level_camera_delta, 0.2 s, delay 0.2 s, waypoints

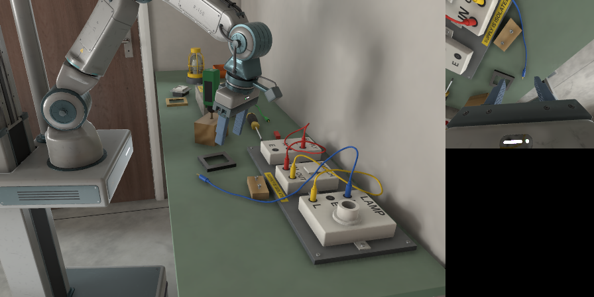R 13 337 792, -18 97 15, -60 1 -80, 60. Base. Camera 482, 0 43 90, 100 1 0

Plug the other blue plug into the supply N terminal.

R459550525516525518500
